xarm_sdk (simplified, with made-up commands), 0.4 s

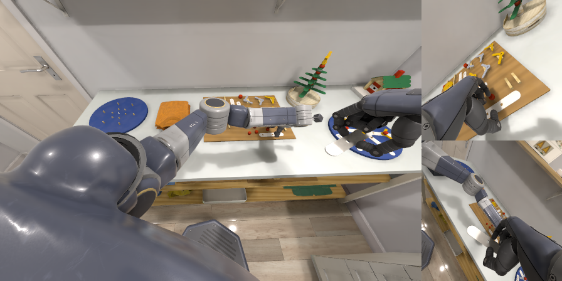R 394 -111 352, -1 1 -100, 50 87 0, 10, tips 18 29 107, 18 63 108, 6 45 64, -10 42 58, -22 42 53. L 662 19 40, 0 1 -100, -83 -56 0, 20, tips 16 -22 106, 17 -72 108, 6 -44 74, -10 -40 66, -21 -39 60. Base. Head 32 53. Camera 98 38 584, 51 32 -80, 53 -85 0
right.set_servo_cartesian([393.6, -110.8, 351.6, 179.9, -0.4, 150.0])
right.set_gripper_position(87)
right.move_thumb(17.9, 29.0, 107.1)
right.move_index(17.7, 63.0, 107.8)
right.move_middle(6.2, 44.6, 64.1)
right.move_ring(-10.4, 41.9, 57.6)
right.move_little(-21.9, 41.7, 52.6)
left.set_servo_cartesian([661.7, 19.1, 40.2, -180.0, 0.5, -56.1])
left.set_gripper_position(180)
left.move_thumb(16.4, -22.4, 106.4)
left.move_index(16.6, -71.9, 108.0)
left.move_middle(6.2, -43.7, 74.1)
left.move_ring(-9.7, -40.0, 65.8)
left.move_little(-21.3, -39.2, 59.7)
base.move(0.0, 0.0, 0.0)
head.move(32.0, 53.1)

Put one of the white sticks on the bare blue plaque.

right.set_servo_cartesian([393.8, -110.1, 352.0, 179.8, -0.4, 149.9])
right.set_gripper_position(0)
right.move_thumb(17.4, 31.2, 105.2)
right.move_index(18.6, 57.5, 105.3)
right.move_middle(6.2, 44.6, 64.0)
right.move_ring(-10.6, 42.1, 57.5)
right.move_little(-21.6, 41.7, 52.5)
left.set_servo_cartesian([667.0, 11.1, 31.7, -180.1, 0.1, -55.5])
left.set_gripper_position(181)
left.move_thumb(16.4, -22.2, 106.5)
left.move_index(16.3, -72.0, 108.1)
left.move_middle(6.2, -43.7, 74.2)
left.move_ring(-9.7, -40.1, 66.6)
left.move_little(-21.1, -39.2, 59.8)
